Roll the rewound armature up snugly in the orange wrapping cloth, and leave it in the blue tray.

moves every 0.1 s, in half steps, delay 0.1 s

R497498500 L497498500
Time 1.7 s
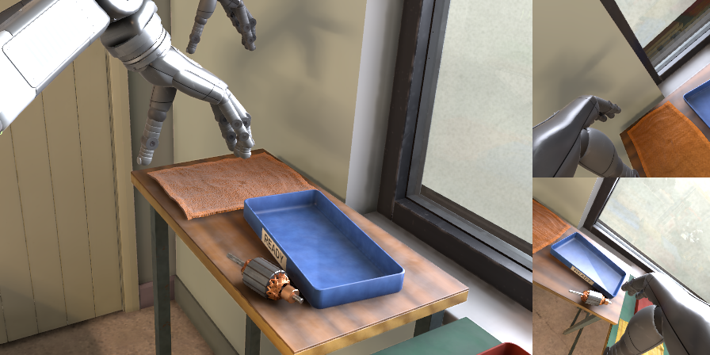C524 R483572429500600500590500543096t515488623i521606624m504606625r487607622l472604602e431552351 L485563536500600500410500457096t515512623i521394624m504394625r487393622l472396602e407549570

hold
Ri501500500r500489501l500498501
Ri502500500m501500500r500458494l502476507
Rm502500500r502437467l506446496
Rm502500500r503449447l507439468
Ri501500500r502476456l505461455
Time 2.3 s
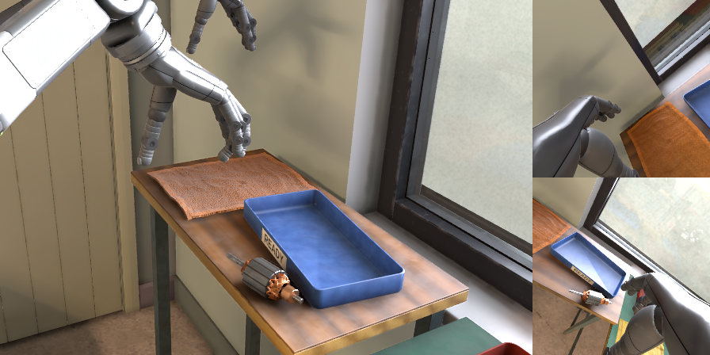C524 R483572429500600500590500543096t515488623i523605624m505606625r488563614l474577609e431552351 L485563536500600500410500457096t515512623i521394624m504394625r487393622l472396602e407549570

Rr501496479l501489465
Rl500501483
Rr500500498
Rr500501496l501500497
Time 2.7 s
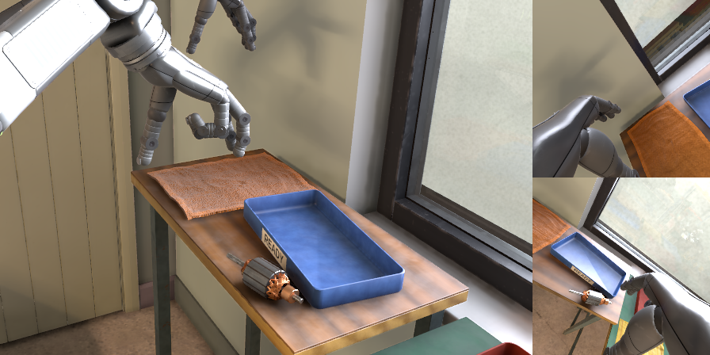C524 R483572429500600500590500543096t515488623i524605624m506606625r490539570l478539563e431552351 L485563536500600500410500457096t515512623i521394624m504394625r487393622l472396602e407549570

R501500498
R509506491503502500500r500500498e499514494
R516512484504502498500r500500499e498524489
R522518479505502496500e498532486
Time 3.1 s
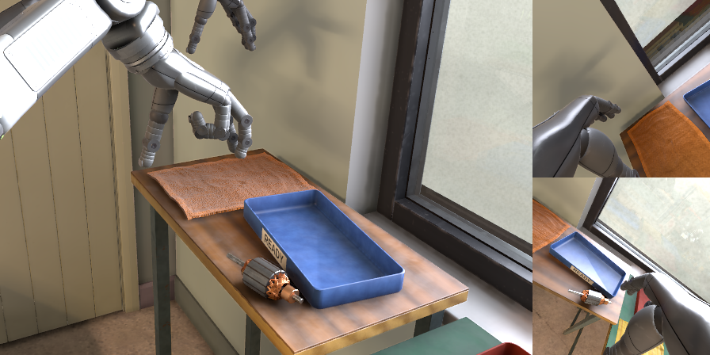C524 R484573428500600501591500542096t515488623i524605624m506606625r490540567l479539560e431553351 L485563536500600500410500457096t515512623i521394624m504394625r487393622l472396602e407549570

R528524478507502497500e500540486
R530532479507500497500e503550485
R534540483507498497500e507554487
R537548490508496496500e510560490
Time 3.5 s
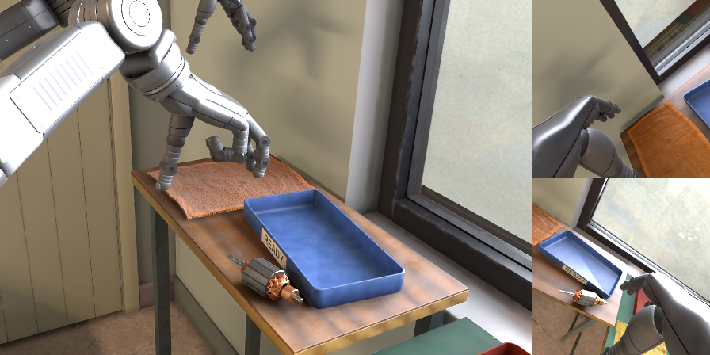C524 R490578423501600506591497541096t515488623i524605624m506606625r490540566l479539560e431562348 L485563536500600500410500457096t515512623i521394624m504394625r487393622l472396602e407549570

R537554497506494495500e515560496
R536554508505492496500e525560503
R535556520503488495500e530558507 L496498502
R532556530502486494500e531560512
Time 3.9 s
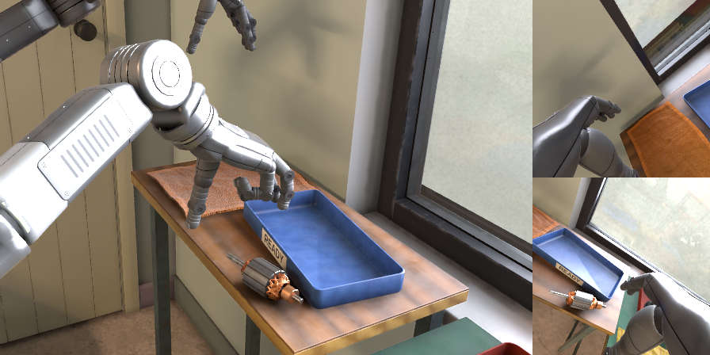C524 R498590423503599511589492545096t515488623i524605624m506606625r490540566l479539560e434574347 L485563536500600500410500457096t515512623i521394624m504394625r487393622l472396602e407549570

R525554540500484493500e536550516
R521548547499482494500e535540520
R517540552499482492500e534530522
R513536551496484492500e530526519
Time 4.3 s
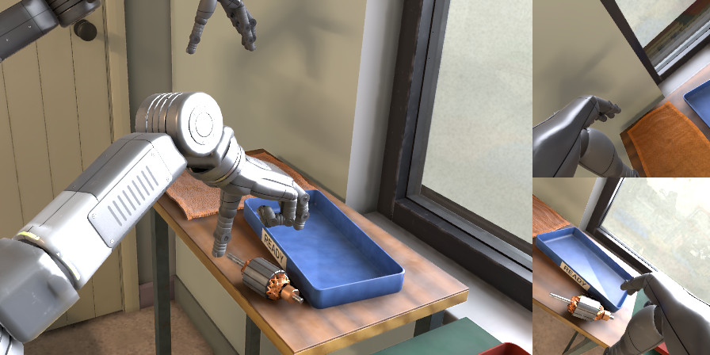C524 R505602431506599512582489556096t515488623i524605624m506606625r490540566l479539560e442585350 L485563536500600500410500457096t515512623i521394624m504394625r487393622l472396602e407549570

R507530545496484492500e528522520
R505520538497486493500e523516519
R502514531498490496500e520510517
R500506520498494496500
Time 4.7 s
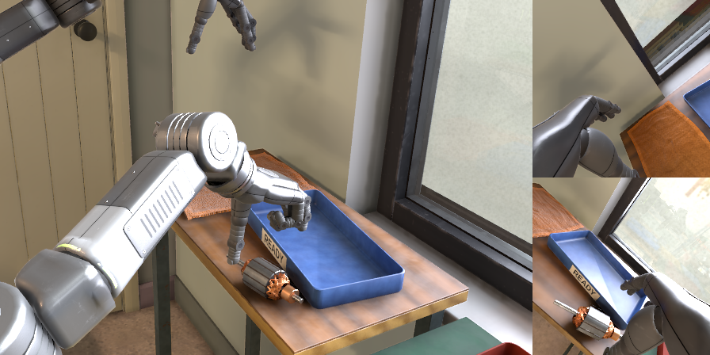C524 R508609440509599511575486565096t515488623i524605624m506606625r490540566l479539560e448590355 L485563536500600500410500457096t515512623i521394624m504394625r487393622l472396602e407549570

R497504510
hold
hold
hold
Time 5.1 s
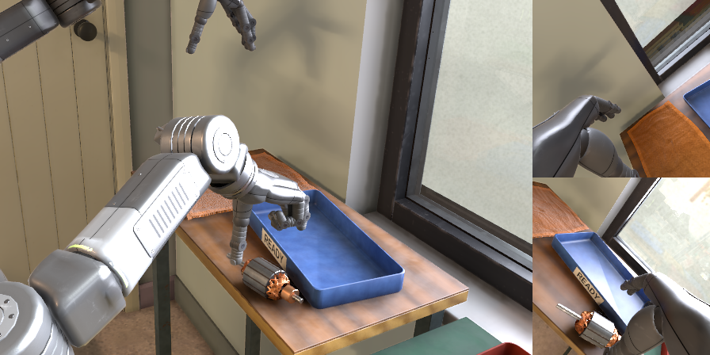C524 R508610443511599510573485567096t515488623i524605624m506606625r490540566l479539560e450591356 L485563536500600500410500457096t515512623i521394624m504394625r487393622l472396602e407549570

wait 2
R496494502
hold
R496494502
hold
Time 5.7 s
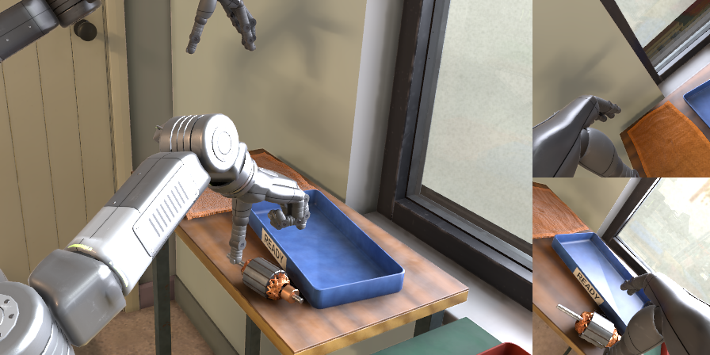C524 R508610443511599510573485567096t515488623i524605624m506606625r490540566l479539560e450591356 L485563536500600500410500457096t515512623i521394624m504394625r487393622l472396602e407549570

hold
R497502500t500503501i500494501m500497500
R497508500t500508501i500489501m500492500
R497512500t500512501i500486501m500488500
R497512500t500512500i500488500m500488500
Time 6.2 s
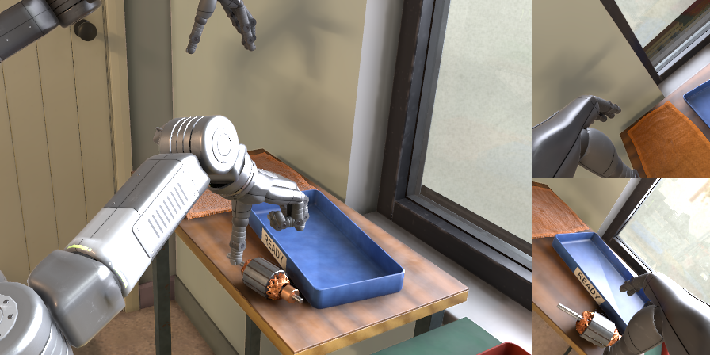C524 R508611443511599510573485567095t515491624i524599625m506603625r490540566l479539560e450591356 L485563536500600500410500457096t515512623i521394624m504394625r487393622l472396602e407549570

R497512500t500511500i500489500m500488500
R497512500t500512500i500496500m500488500
R497512500t500507500i500496500m500495500
R497512500t500505500i500497500m500495500
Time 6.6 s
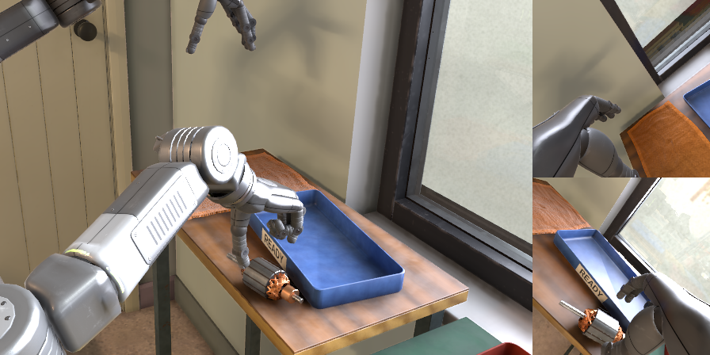C524 R508614443511599510573485567065t515506624i524585626m506587625r490540566l479539560e449591356 L485563536500600500410500457096t515512623i521394624m504394625r487393622l472396602e407549570

R497512500t500508500i500495500m500496500r500500499l500500499
R497512500t500501500i500499500m500498500
R497512500t500509499i500495499m500496499
R497512500t500498500i500501500m501500500
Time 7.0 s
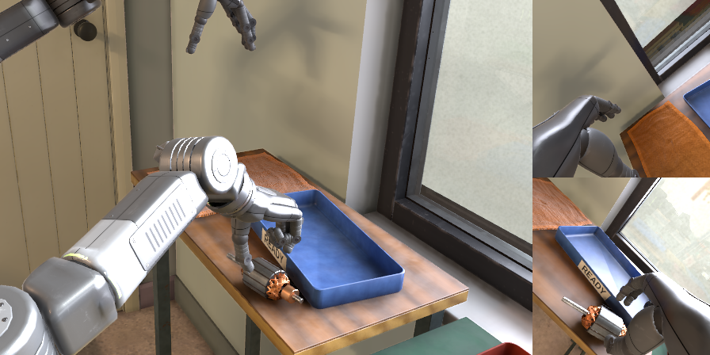C524 R508617443511599510573485567053t515514624i524582626m506582625r490540566l479539559e448591355 L485563536500600500410500457096t515512623i521394624m504394625r487393622l472396602e407549570

R497512500m500501500
R497514500
R497520500m500501500
R497528500t500503500i500497500m500497500
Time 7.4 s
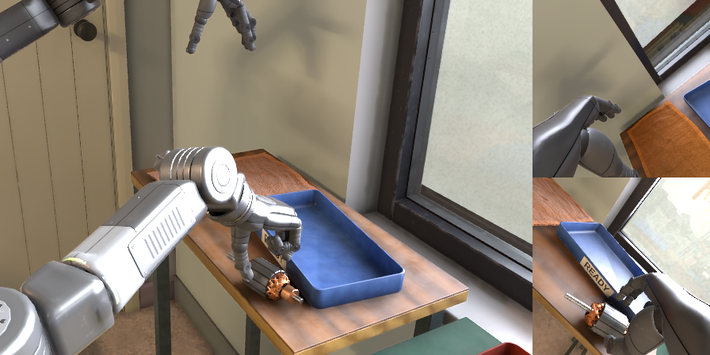C524 R508620443511599510573485567054t515513624i524582626m506582625r490540566l479539559e447591354 L485563536500600500410500457096t515512623i521394624m504394625r487393622l472396602e407549570

R497532500t500505500i500495500m500495500
R497528500t500505500m500495500
R497516500t500499500i500499500m500499500
Rt500508499i500496499m500497499
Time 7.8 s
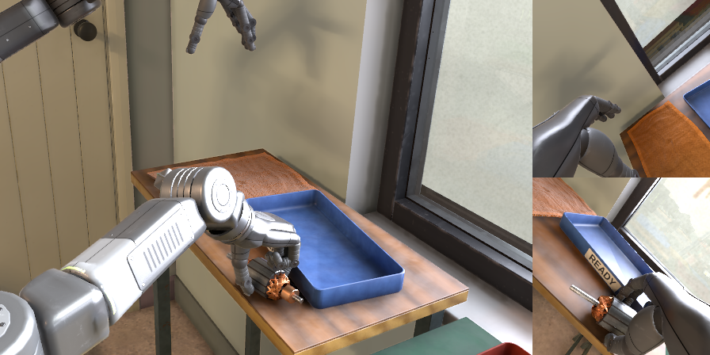C524 R508627443511599510573485567047t515516624i524579626m506578625r490540566l479539559e446592354 L485563536500600500410500457096t515512623i521394624m504394625r487393622l472396602e407549570

Rt501521496i499489499m500490498r500500497l500500498
Rt503534490i499483496m500484495
Rt502527492i499484497r500500497l501500497
Rt503530490i498484496m499485495r500500497
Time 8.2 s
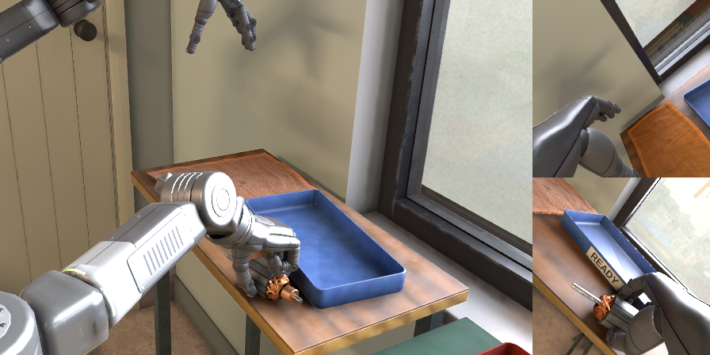C524 R508628443511599510573485567040t515522624i524576625m507577625r490540563l479539558e446592354 L485563536500600500410500457096t515512623i521394624m504394625r487393622l472396602e407549570

R498494503t503531490i498484497m499485496l501501498
R495484507t503532489r500500497l500501498
R495468511l500500498
R494442523i499483496r500501497l500500498
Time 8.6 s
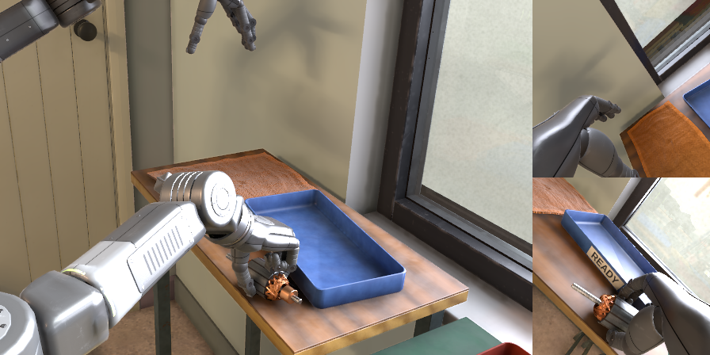C524 R507628443510599510573486567039t515522624i523576625m506576625r490540561l479540555e446592354 L485563536500600500410500457096t515512623i521394624m504394625r487393622l472396602e407549570

R490424535501502498500m499484495l500501498
R480432559501504498500
R474456585501508498500r500501498l500501498
R472480601500510500500
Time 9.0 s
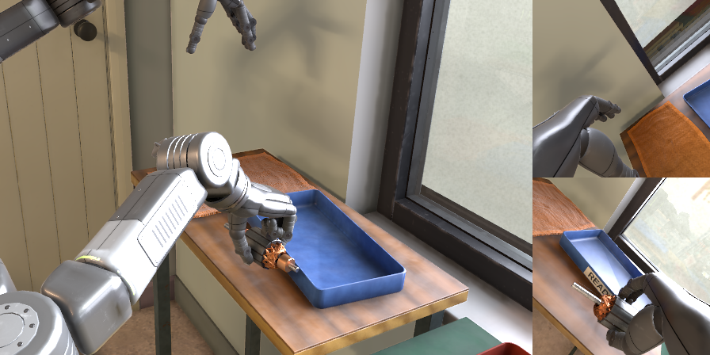C524 R505616450511599510574485566039t515522624i524576625m506576625r490541558l479541552e453595360 L485562536500600500410500457096t515512623i521394624m504394625r487393622l472396602e407549570

R470492607500510500500
R469494606498510499500r499502499
R467494604500510497500
R468494607501510498500
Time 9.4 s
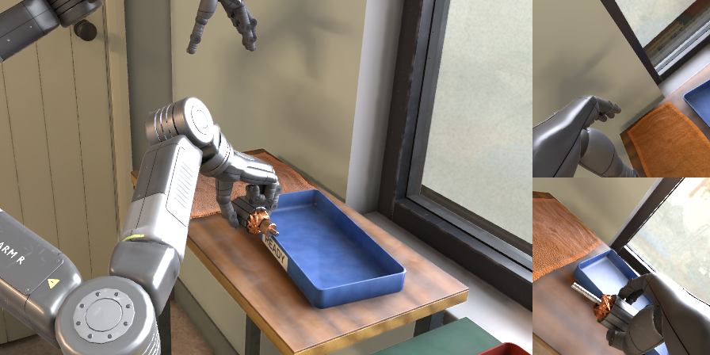C524 R500615472511599509578486560039t515522624i524576625m506576625r490542556l478541551e468604381 L486563536500600500410500457096t515512623i521394624m504394625r487393622l472396602e407549570

R468494607500510500500
R469494606500510500500
R470494604501510498500
R469494606501510498500e514484611
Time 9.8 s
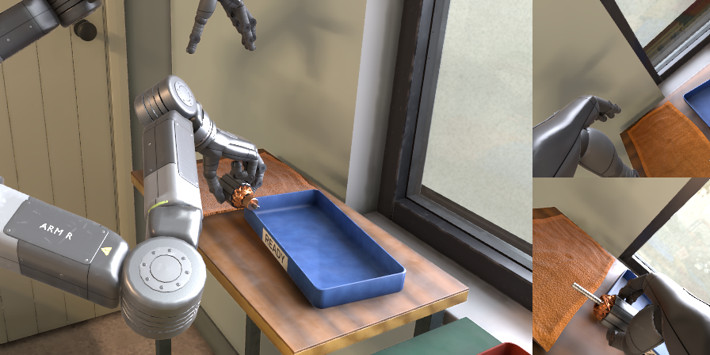C524 R493616495512599508583486554039t515522624i524576625m506576625r490543556l478541551e476606407 L485563536500600500410500457096t515512623i521394624m504394625r487393622l472396602e407549570

R468494603500508500500e512458600
R471498592500508500500e510444583
R475502580500506500500e503448571
R478512568501504498500e496474561
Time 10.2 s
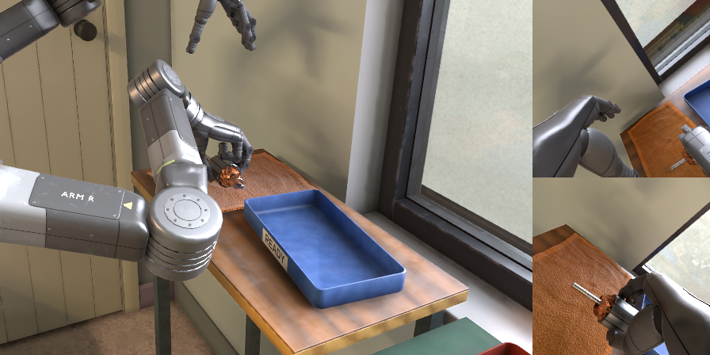C524 R487617516513599507586486549039t515522624i524576625m506576625r490543556l478541551e479598428 L485563536500600500410500457096t515512623i521394624m504394625r487393622l472396602e407548570

R481518560e490496555
R486518544
R489508529
R493500513
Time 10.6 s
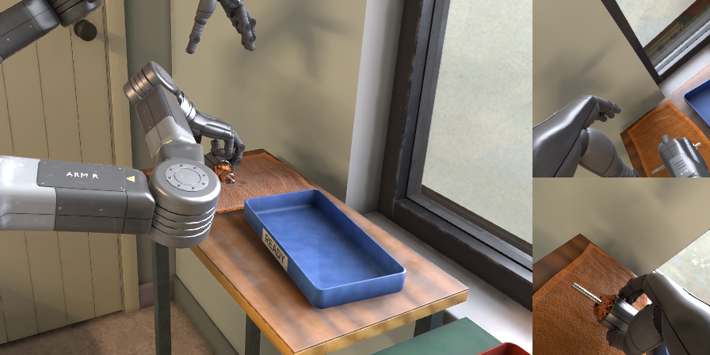C524 R484621530513599507587485547039t515522624i524576625m506576625r490543556l478541551e477596440 L485563536500600500410500457096t515512623i521394624m504394625r487393622l472396602e407548570

hold
hold
hold
hold
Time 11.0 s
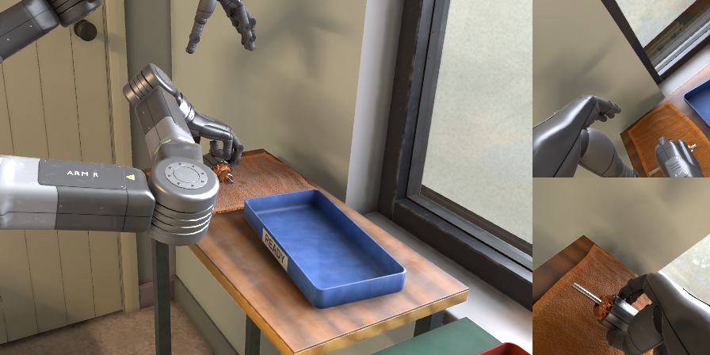C524 R483622532513599507587485547039t515522624i524576625m506576625r490543556l478541551e476596442 L485563536500600500410500457096t515512623i521394624m504394625r487393622l472396602e407548570

hold
R498492496
hold
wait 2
R500502497
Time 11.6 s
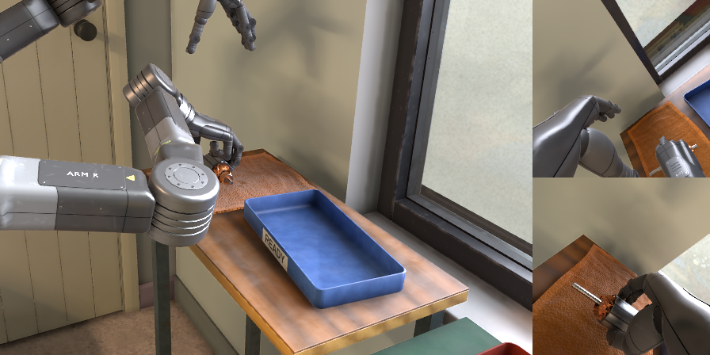C524 R483622531513599507587485547039t515522624i524576625m506576625r490543556l478541551e476596442 L485563536500600500410500457096t515512623i521394624m504394625r487393622l472396602e407548570

R501510496
R499516494500502500500
R501516496t501525493i499487498m500488497
R500510497t500509498i500496499m500496499
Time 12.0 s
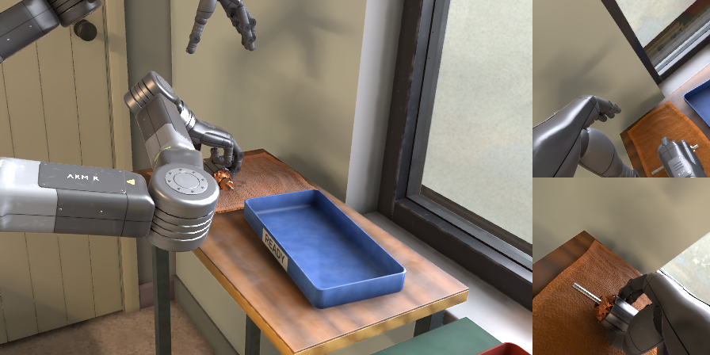C524 R483626531513599507587485546039t515522624i524576625m506576625r490543556l478541551e476598441 L485563536500600500410500457096t515512623i521394624m504394625r487393622l472396602e407548570

Rt500499500i500501500m500501500
Rt500499500i500501500m500501500
Rt500499500i500502500m500502500
Rt500499500i500503500m500503500
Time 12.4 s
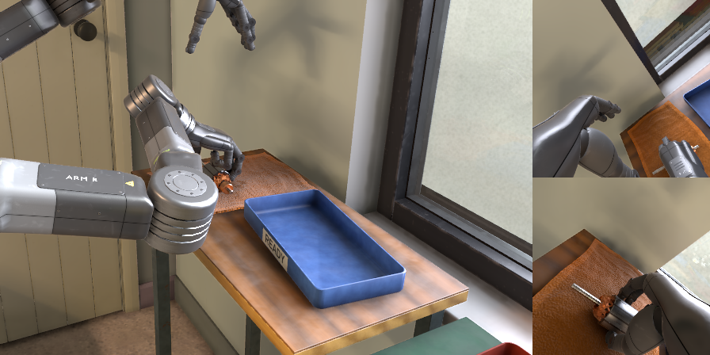C524 R484627531513599507587485546044t515519624i524577625m506577625r490543556l478541551e476599440 L485563536500600500410500457096t515512623i521394624m504394625r487393622l472396602e407548570

Rt500494500i500506500m500506500r500499501l500499501
Rt500493500i500504500m500504500r500499502l501498503
Ri500501500m500501500r500498506l501498505
Rt500498500r500499504
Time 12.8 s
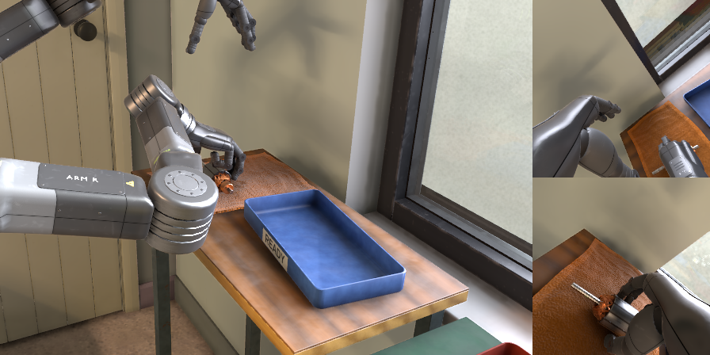C524 R484627531513599507587485546054t515513624i524582625m506582625r490542558l478540553e476599440 L485563536500600500410500457096t515512623i521394624m504394625r487393622l472396602e407549570

hold
Rr500498503l500500502
Rr500498503
Rr500499503l500500502
R498498499r500500502
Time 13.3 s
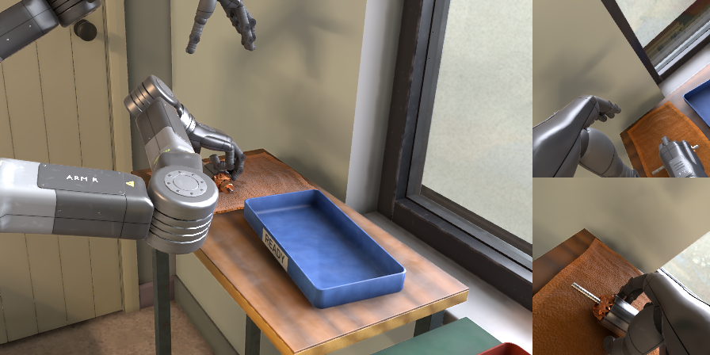C524 R484627531513599507587485546054t515512624i524581625m506581625r490539563l478539557e476599440 L485563536500600500410500457096t515512623i521394624m504394625r487393622l472396602e407548570

R498496499t500497500i500503500m500503500l501500502 L497496500
R497486498r500501501 L494492505500498500500
R497472498r500501501 L491486513501496498500
R502448501t500499500 L486476527501492498500
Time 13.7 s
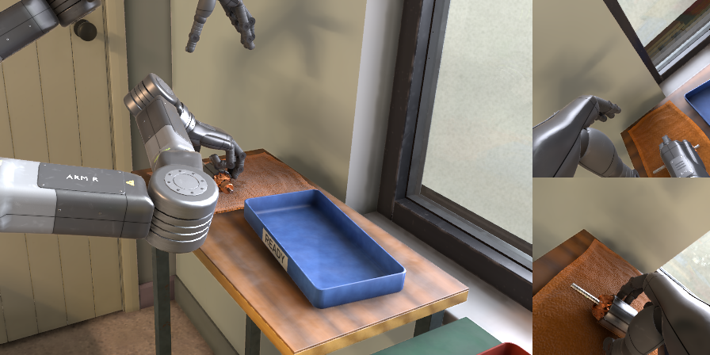C524 R483626530513599507587485546059t515510624i524584625m506584625r490540565l479539559e476598440 L485562537500600500410500456096t515512623i521394624m504394625r487393622l472396602e407548570

R513430507t500504500i500497500m500497500 L479468539501488498500
R540440523499500502500t500510500i500491500m500492500e503446517 L475464546501488498500
R567466540t500502500i500499500m500498500e499454526 L476464544501488498500
R583490549499500502500t500511499i499495500m500496499r500500499l500500499 L483472534501490498500
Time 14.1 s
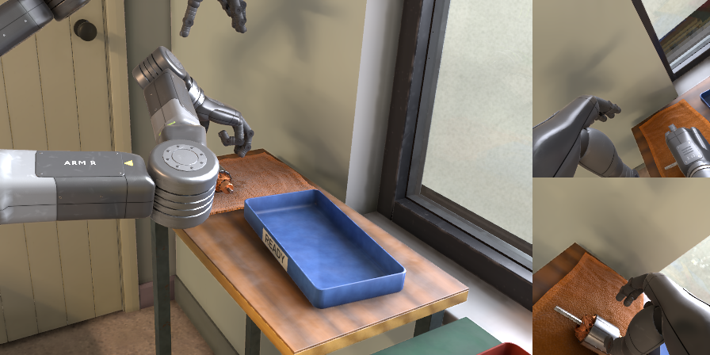C524 R489614534513599506588486546049t515515624i524579625m506579625r490540566l479539559e477590443 L481556546501600501414501449096t515512623i521394624m504394625r487393622l472396602e403546572

R586508549499500504500t500501500i500498500m500498500r500500501l500500501 L489482522501494498500
R581524545498500506500t500504500i500495500m500496500l500500501 L493490507
R574536538498500506500t500502500i500495500m500496500r500500501l500500501
R564544534497500508500m500496500
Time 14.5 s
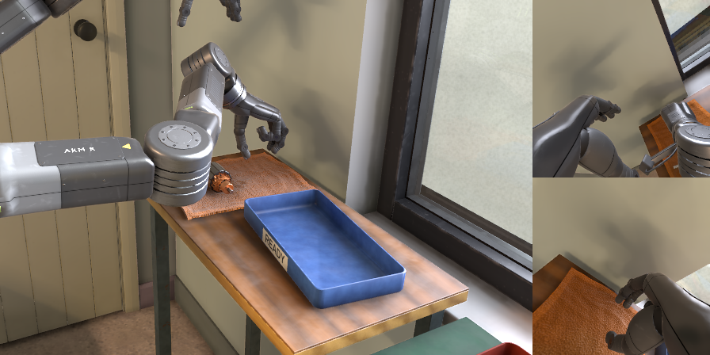C524 R507617545508600504588491546042t515519624i524576625m506577625r490540566l479539560e474586451 L479553550502600501416502446096t515512623i521394624m504394625r487393622l472396602e400545574

R556548528497500508500t500509499i500496500m500496500r500500499l500500499
R542544520497500505500t502523495i499489498m500490498r500500497l501500497 L500498497
R526534511498500503500t500502500i500498500m500499500r500500499l500500499e480500532
R512526504t499492502i500503501r500500501l500500501e488496516
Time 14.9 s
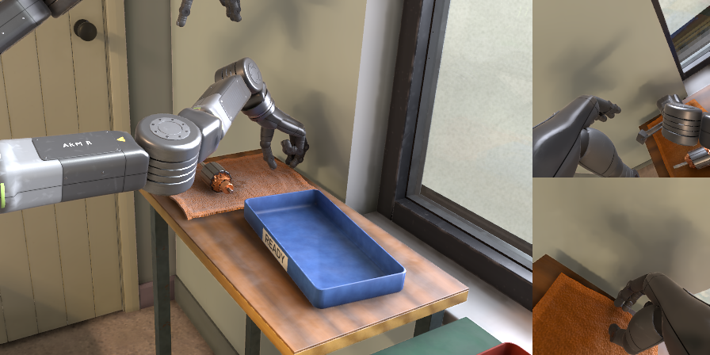C524 R517627550503600501588497547019t516534622i523567624m506569624r490540565l479539558e469587462 L479553550502600501416502446096t515512623i521394624m504394625r487393622l472396602e400544574

R504520498i501506501e497500505
R498512499t500493501
hold
Rt500495500
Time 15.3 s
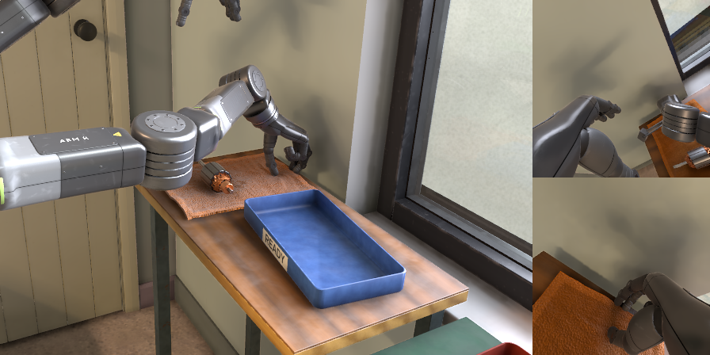C524 R519629551503600501588497547032t515525624i524572625m506572625r490540566l478539560e468586464 L479552550502600501416502446096t515512623i521394624m504394625r487393622l472396602e400544574

Rt500494501
Rt500494501m501501501
Rt500493501
L498494496
Rt500492501 L496494495
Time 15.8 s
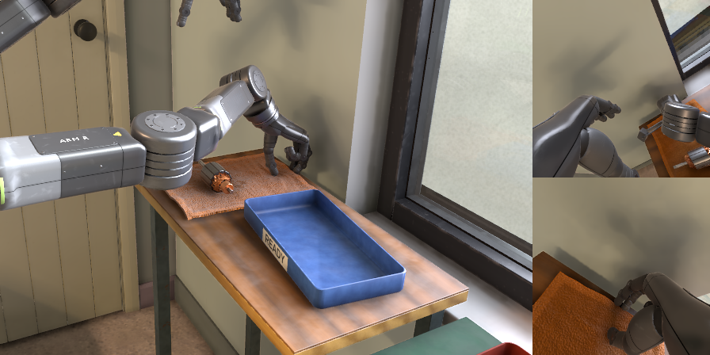C524 R519629551502600501588497547033t515524624i524572625m507573626r490540566l478539560e468586464 L479553550502600501416502446096t515512623i521394624m504394625r487393622l472396602e400544574

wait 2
Rt501492501
hold
Rt500502501i500495500m499494500
hold
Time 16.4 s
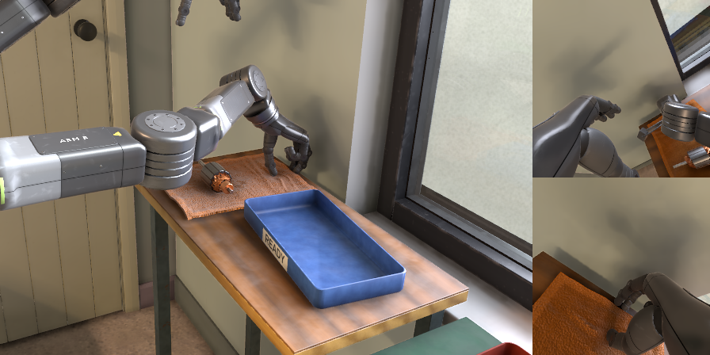C524 R519629551502600501588497547036t515522624i524572625m507573626r490540566l478539560e468586464 L478552549502600501416502446096t515512623i521394624m504394625r487393622l472396602e400544574

Rt500504500i500495500m500494499
R498508496t500505500i500495500m500494500
Rt501506500i500495500m500495500
Ri500495500m500495500
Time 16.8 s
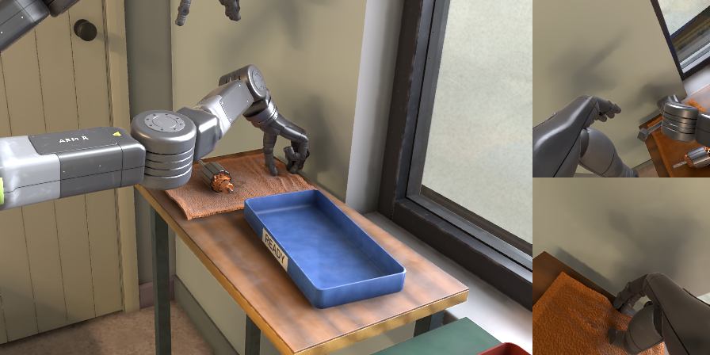C524 R518629551502600501588497547025t514524625i524565625m506565625r490540566l478539560e468586464 L478552549502600501416502446096t515512623i521394624m504394625r487393622l472396602e400544574

Rt501501500i500495500m500494500
Ri500495500m500495500
Ri500495500m500495500
Ri500495500m500494500
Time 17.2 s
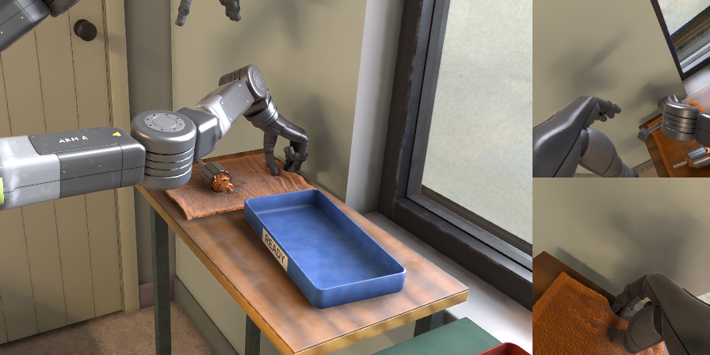C524 R518629551502600501588498547018t515525625i524559626m506558626r490540566l478539560e468586464 L478552549502600501416502446096t515512623i521394624m504394625r487393622l472396602e400544574

Ri500494500m500494500
Ri500494500m500494500
Ri500494500m500494500
Ri500494499m500494500
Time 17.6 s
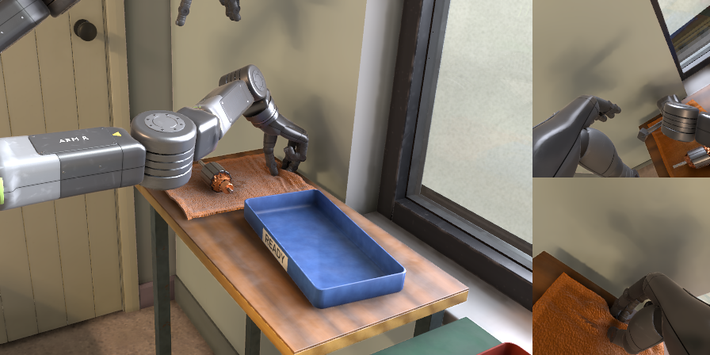C524 R518629551502600501588498547011t515525625i524553626m506551626r490540566l478539560e468586464 L478552549502600501416502446096t515512623i521394624m504394625r487393622l472396602e400544574

Rt501509498i499496498m500497498
Rt502524493i497490496m499491494r500500498l501500498
Rt504537486i495486493m498486490r500500497
Rt505538483i495484492m497485490l501500497
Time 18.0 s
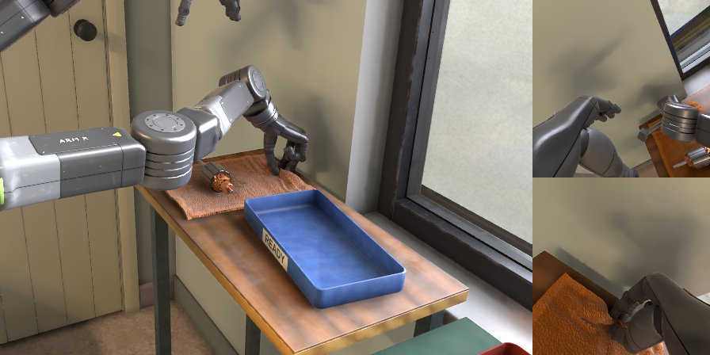C524 R518630551502600501588498547001t515530624i523547624m507546624r490540565l479539559e468586464 L478552549502600501416502446096t515512623i521394624m504394625r487393622l472396602e400544574

R498500496501500498500r500500497l501500497
R490490493503500495500t505537483i495484492m497484490r500500497e513488482
R479470488504500491500t505537483i495483491m497483490r500500497l501500497e520476465
R466444478507500487500t505538483i495482491r500500497 L498496496
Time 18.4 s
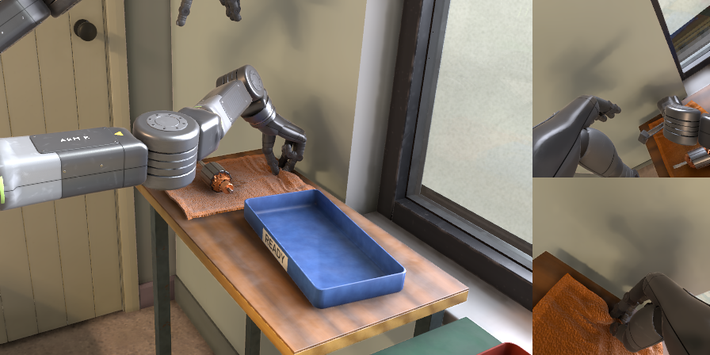C524 R517628550504600502588495547000t514532624i523547625m507547625r490540562l479539556e469585462 L479552550502600501416502446096t515512623i521394624m504394625r487393622l472396602e400544574

R453428474509500484500t505538482l500500498
R448422470510500483500i494482491r500501497l500500498
R443424469510500480500t505539482l500501498
R439428469510500480500
